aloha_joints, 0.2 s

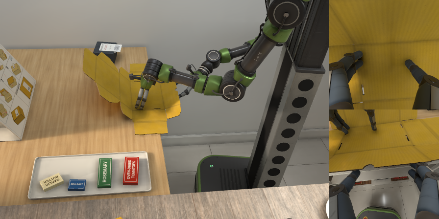R joints -16 -30 106 65 -37 36, 411 -81 9, 81 11 -58, 13 -99 0, 110, tips 0 -64 145, 12 64 147, -12 63 146. L joints -16 12 82 36 -72 96, 583 27 19, 26 1 -96, 1 -100 -1, 95, tips 0 57 145, 12 -55 147, -12 -56 146. Torso joints 721. Base. Camera 463 1388 1096, 0 -77 -64, -100 -4 5
[-0.275, 0.218, 1.433, 0.623, -1.256, 1.680, 0.75, 0.000, 0.057, 0.145, 0.012, -0.055, 0.147, -0.012, -0.056, 0.146, -0.277, -0.525, 1.847, 1.136, -0.649, 0.633, 0.87, 0.000, -0.064, 0.145, 0.012, 0.064, 0.147, -0.012, 0.063, 0.146, 0.721, 0.000, 0.000, 0.000]

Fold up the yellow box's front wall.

[-0.283, 0.220, 1.408, 0.604, -1.248, 1.680, 0.76, 0.000, 0.057, 0.145, 0.012, -0.055, 0.146, -0.012, -0.055, 0.146, -0.269, -0.523, 1.891, 1.192, -0.634, 0.537, 0.87, 0.000, -0.064, 0.145, 0.012, 0.063, 0.147, -0.012, 0.063, 0.146, 0.720, 0.000, 0.000, 0.000]
